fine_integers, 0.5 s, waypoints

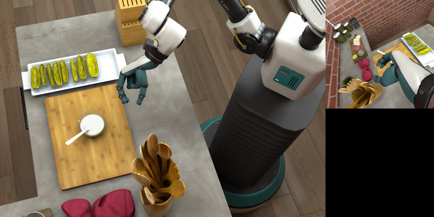R 495 -389 1292, 68 36 -64, 18 -92 -34, 30, tips 15 25 124, 23 69 126, 6 69 125, -10 40 66, -21 39 60. Camera 992 -88 2364, -43 -17 -89, -49 87 6
49535,-38949,129214,-25362,-452,-10665,2966,1504,2457,12426,2343,6922,12571,615,6923,12521,-992,4014,6643,-2133,3887,5981

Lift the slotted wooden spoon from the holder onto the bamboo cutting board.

54151,-36130,128447,-24113,-4940,-9317,2998,1518,2436,12429,2362,6960,12571,597,6895,12544,-1014,4053,6586,-2072,3863,5939
